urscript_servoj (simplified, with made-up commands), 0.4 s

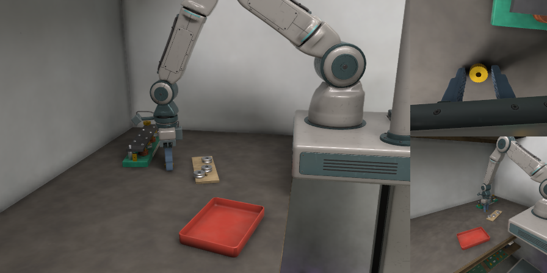R joints -9 47 -2 109 3 25 -14, 536 60 817, 0 0 -100, 33 -94 0, 39. Torso joints 561. Base. Camera 169 1090 1252, 23 -92 -31, -97 -23 -3
servoj([-0.1518, 0.8168, -0.0314, 1.9017, 0.0477, 0.4281, -0.2520])
rq_move(165)
set_torso([0.561])
set_base([0.000, 0.000, 0.0000])

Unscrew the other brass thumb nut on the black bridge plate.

servoj([-0.1588, 0.7742, -0.0398, 1.9110, 0.0550, 0.4615, -0.2323])
rq_move(163)
set_base([0.000, 0.000, -0.0001])
